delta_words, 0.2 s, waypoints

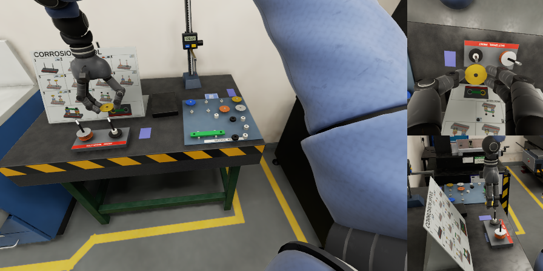R -350 378 553, -1 100 0, -99 -1 -14, 41, tips 0 -33 176, 15 31 178, -15 31 178. Base. Camera 531, 0 69 72, 100 0 0

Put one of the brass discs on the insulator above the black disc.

R down 2 near 9 tipaway 0 close 15t500508498i500492498m500491498 B500500500
